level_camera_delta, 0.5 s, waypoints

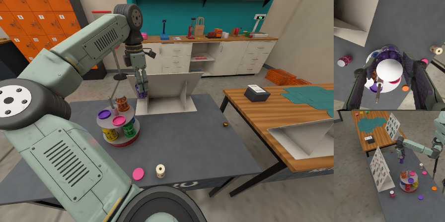R -123 267 473, 1 100 0, 48 0 -88, 54. Base. Camera 1354, 0 68 74, 100 0 0

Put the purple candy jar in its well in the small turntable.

R380447476500500501491 B500500500
